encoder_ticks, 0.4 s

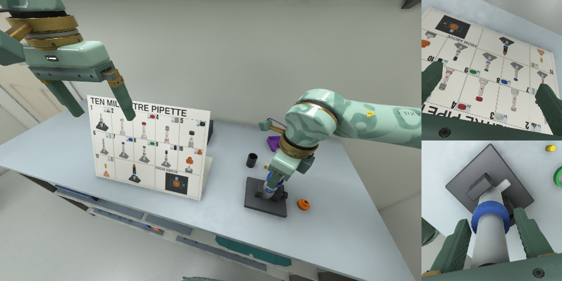R joints 106 43 -92 124 -122 108 -8, 416 -155 130, 0 0 -100, 81 -59 0, 52. L joints 157 53 -119 113 164 -116 91, 413 261 320, 0 0 -100, 1 100 0, 110. Torso joints 248. Base. Camera 186 9 485, 71 7 -70, 10 -99 0
3255,2539,996,3459,662,3277,1962,52,3837,2651,690,3337,3910,731,3086,110,248,0,0,2048

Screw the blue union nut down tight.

3316,2537,926,3458,722,3203,1372,52,3837,2651,690,3337,3910,731,3086,110,248,0,0,2048
